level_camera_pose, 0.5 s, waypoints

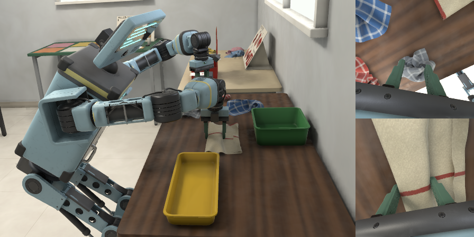R 119 628 1433, -1 100 1, 99 1 -11, 60. L 88 484 1711, 0 100 1, -79 1 -62, 40. Base. Camera 645, -2 35 93, 100 6 0
R530657608499600501599501489060 L522621678500600501421501438040 B500500500

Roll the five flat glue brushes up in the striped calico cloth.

R530657608499600501599501489050
